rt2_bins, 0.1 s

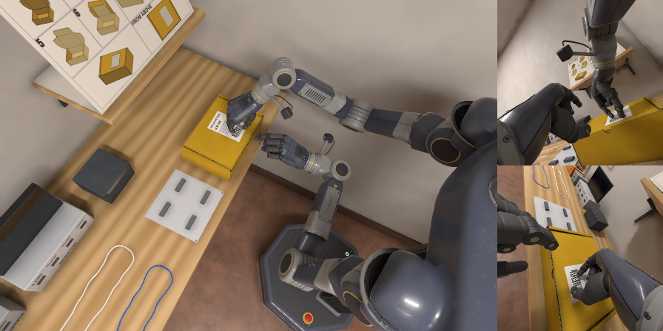R 573 -31 93, 4 -1 -100, 46 89 1, 13, tips 15 27 124, 15 67 125, 7 43 74, -10 40 66, -21 39 59. L 471 -12 137, 83 29 -47, -41 -25 -88, 25, tips 15 -19 124, 15 -75 125, 7 -43 74, -10 -40 66, -21 -39 59. Base. Camera 295 410 889, 19 -40 -90, -78 -62 11

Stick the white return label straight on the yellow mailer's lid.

0 128 128 132 128 128 128 218 128 128 128 128 128 128 128 128 128 128 128 128 128 128 128 128 128 128 128 128 128 188 128 128 128 128 128 128 128 128 128 128 128 128 128 128 128 128 128 128
